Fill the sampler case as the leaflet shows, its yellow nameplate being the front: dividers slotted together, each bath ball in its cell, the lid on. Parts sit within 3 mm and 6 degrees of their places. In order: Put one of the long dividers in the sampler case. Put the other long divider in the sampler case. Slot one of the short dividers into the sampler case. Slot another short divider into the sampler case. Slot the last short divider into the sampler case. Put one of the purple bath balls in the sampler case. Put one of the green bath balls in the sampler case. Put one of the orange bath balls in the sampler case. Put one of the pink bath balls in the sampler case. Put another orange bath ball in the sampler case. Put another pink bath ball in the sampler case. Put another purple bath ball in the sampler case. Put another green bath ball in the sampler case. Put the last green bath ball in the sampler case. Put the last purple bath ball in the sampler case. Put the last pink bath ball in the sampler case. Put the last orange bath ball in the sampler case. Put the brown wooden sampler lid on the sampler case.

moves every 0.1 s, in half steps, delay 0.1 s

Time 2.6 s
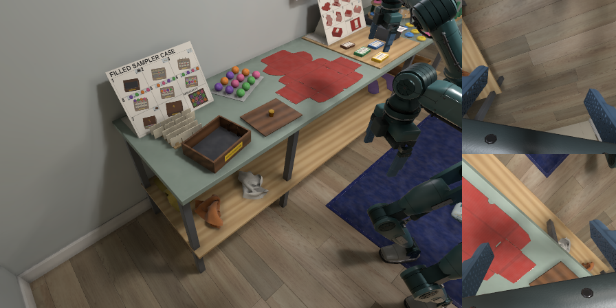C545 R642632535500600500513500401110e635575461 L588635381500600500513500401110e637593326

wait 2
R502500502
R506502505500502498500
R509504507502506496500e490510505
R513506511503508494500e483516509
R519506514503508494500e481520512
R523504516503510492500e481522514
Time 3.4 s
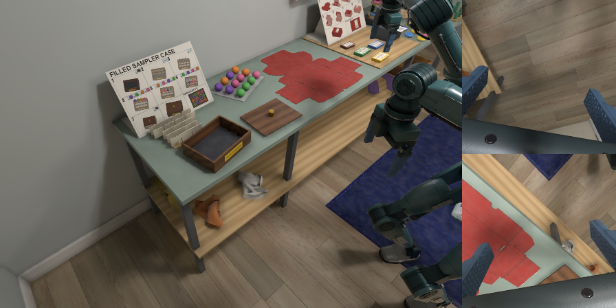C545 R645633537504600502508502400110e632578463 L588635381500600500513500401110e637593326

R526504518505512490500e479526516
R530504521507514489500e474532518
R534504523507514489500e472536522
R538500523509516487500e472540524
R544496524510518483500e472546526
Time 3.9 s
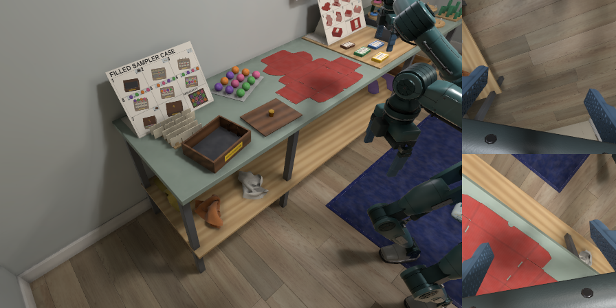C545 R653634543515599507496508400110e625587468 L588635381499600500513500401110e637593326

R546492524512518481500e471552530
R548486526516520481500e473556532
R552480527518520479500e475562534
R552472523518520477500e479564536
R550464520520518474500e481570536
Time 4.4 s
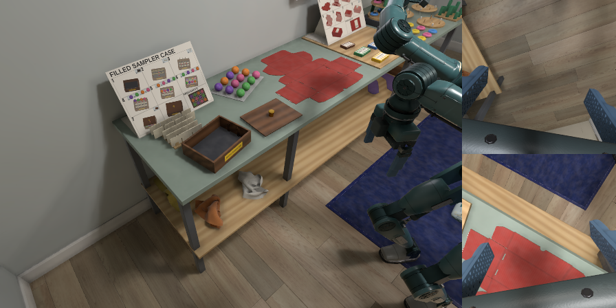C545 R665630549532593515482522404110e618602477 L588635381500600500513500401110e637593326

R549454518525518472500e485576539
R545446516527518470500e490578541
R539438513529516466500e496580542
R531428509531514465500e502582542
R520420502531514463500e510584545
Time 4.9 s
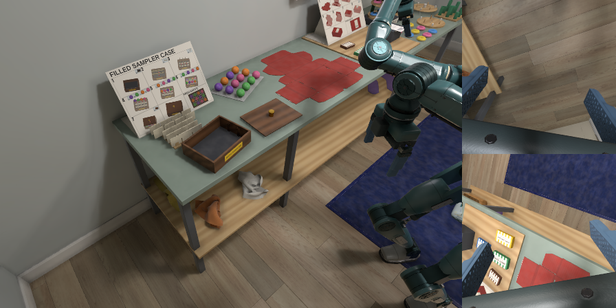C545 R676616554560575529478550417110e616623488 L588635381499600500513500401110e637593326

R508414495534512461500e518582548 Le500500502
R493412489534508457500e526578548
R477410484534506455500e534576549
R460410478536504451500e542574550
R442416473535502447500e548570548
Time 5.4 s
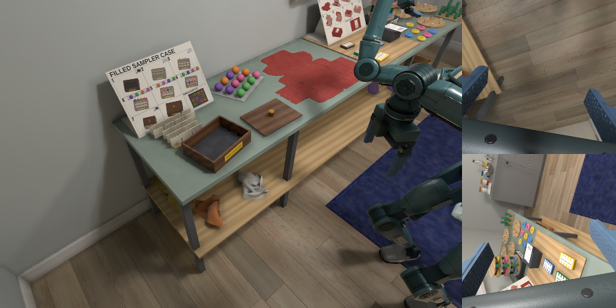C545 R674593551584534541498579439110e624644501 L588635381499600500513500401110e637592326

R425424467533500445500e554560549
R411434458533502443500e560552549
R404446447531506439500e566544550
R397460433530514434500e572534550
R394474408532526431500e576522551
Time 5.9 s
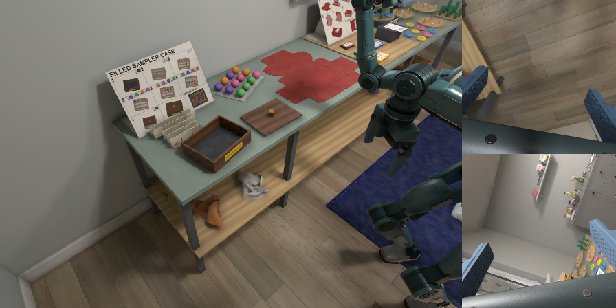C545 R648575537586465537548581466110e641657514 L588635381500600500513500401110e637593326

R387492372539544427500e578506551
R382518333550564434500e572492546
R396548316556570453500e551478537
R417570322558564477500e526474522
R436580336556556497500e505476510
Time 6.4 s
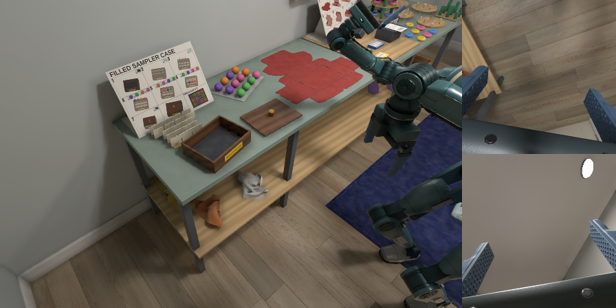C545 R623581500561424479569564466110e656655525 L588635381500600500513500401110e637593326

R451586349553546515500e486476501
R462588360550538526500e474480494
R471586371547530534500e471476491
R476586385545524538500e465472489
R477588400545518542500e463468487
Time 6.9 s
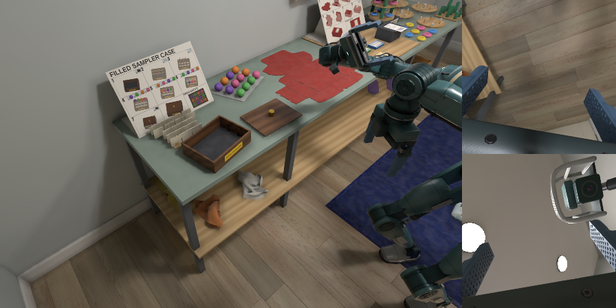C545 R611607459556461427541590483110e649650523 L588635381500600500513500401110e637593326

R475592414544514544500e467466487
R474594427546512546500e469464487
R473592445546510548500e471462487
R469590461544506548500e477458490
R466588477544502548500e481460490
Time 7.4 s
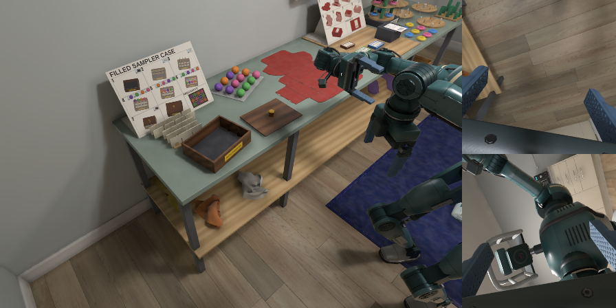C545 R605630442555512417505598517110e641640520 L588635381500600500513500401110e637592326

R462584493542500546500e483462490
R461576507542498544500e487460493
R458568518543498542500e489460493 Le500500500
R457560528541496540500e493462493
R456552538541494538500e495462493
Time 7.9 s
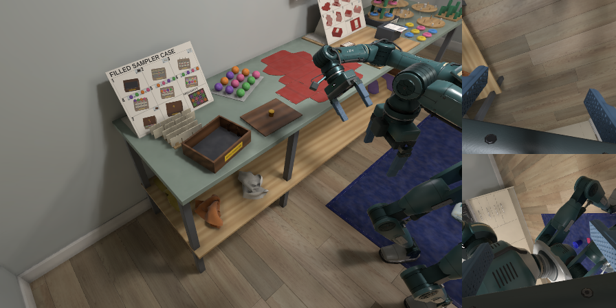C545 R595651443541562433467578552110e638630517 L588635381500600500513500401110e637592326

R456544546539492536500e497462494
R457534550537492531500e499462494
R459524553536494527500e502464496
R463516555534494525500e502468496
R465512555532494523500e502472496
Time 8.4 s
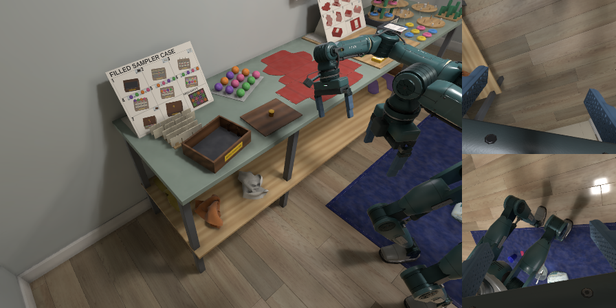C545 R583662458520592465442540571110e637620516 L588635381499600500513500401110e637593326

R467506553530494521500e502476496
R472500550528494519500e504480498
R476498548525494516500e504480498
R480496542521496512500e504480498
R483494537519496510500e504484498
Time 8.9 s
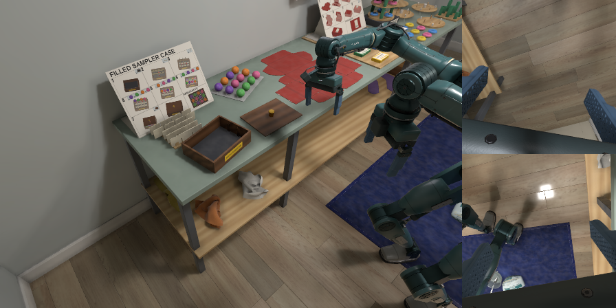C545 R576662471506599488434514574110e638614515 L588635381500600500513500401110e637593326

R485494531515496509500e502488498
R488496523511498507500e502490498
R492496517510500505500
R495496510
hold
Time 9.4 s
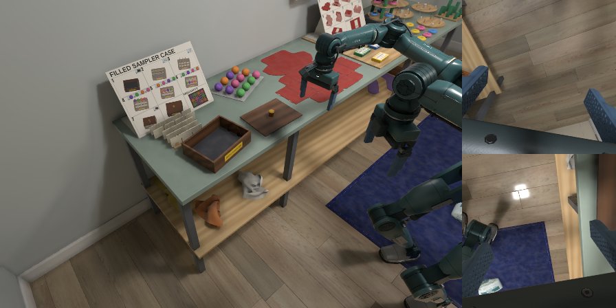C545 R573661478500600500432500573110e639612515 L588635381500600500513500401110e637593326

hold
hold
B501500500
B506500500
R500502500 B513499499
B521498498
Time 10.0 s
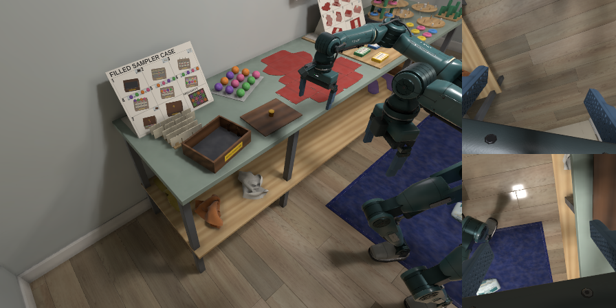C545 R569660478500600500432500573110e636612515 L584635381499600500513500401110e635593326

B529497498
B537497498
B543496497
B549496497
B554495496
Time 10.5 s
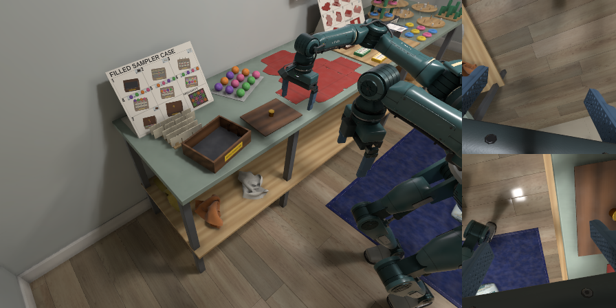C545 R550661478500600500433500574110e617612515 L565635382499600500512500401110e613593326

B559495496
B563494496
B566494496
R500500500 B569494495
B570494495
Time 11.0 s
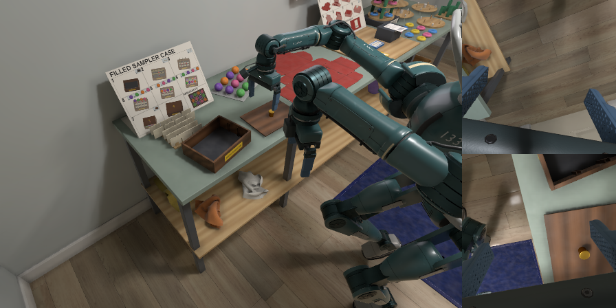C545 R517661480500600500434500575110e584612515 L529635383499600500510500401110e577593326

B571494495
B570493495
B569493495
B567494496
B565495496
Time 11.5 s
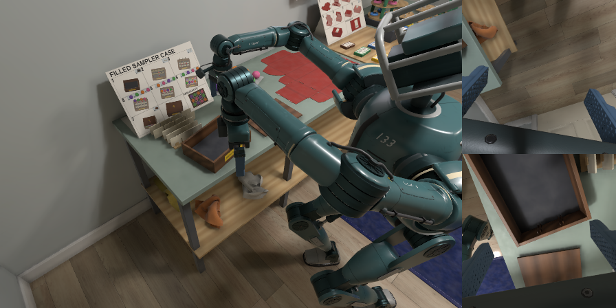C545 R476661482500600500435500576110e548612516 L487635385500600500508500400110e538593327

B561495496
B556495496
B550495496
B545496497
B539497498
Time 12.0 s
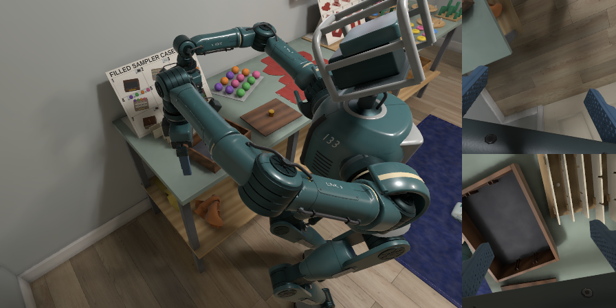C545 R449661484500600500436500577110e520612517 L459635387500600500507500400110e507593329

B532497498
B524498498
B516499499
B508499499
hold
